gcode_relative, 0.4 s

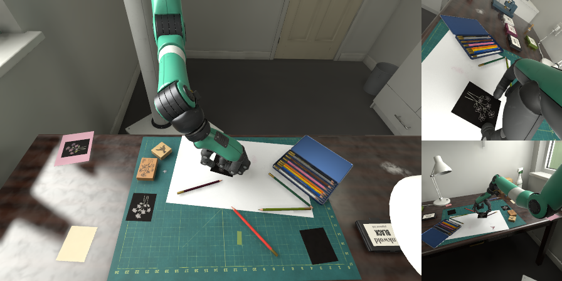R 628 -267 811, 0 -1 -100, 90 44 -1, 34, tips 23 21 142, 23 95 143, 9 55 81. Camera 824 -549 1341, -43 48 -76, 72 69 3

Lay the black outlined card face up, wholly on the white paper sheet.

G91 G1 X8.5 Y55.8 Z-16.6 A-0.1 B0.0 C11.0 S29.7
